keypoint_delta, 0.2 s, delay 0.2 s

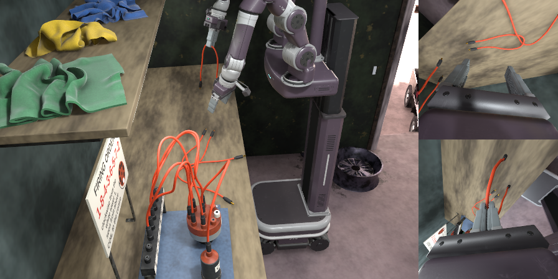R -32 624 1610, -31 92 -23, 73 39 56, 6. L -10 761 1298, -31 92 23, -62 -1 -79, 80. Base. Camera 1831, -3 58 81, 100 6 0

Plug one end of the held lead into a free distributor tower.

R500500496505502504496497497 L500501496500500501500499501 B500475500
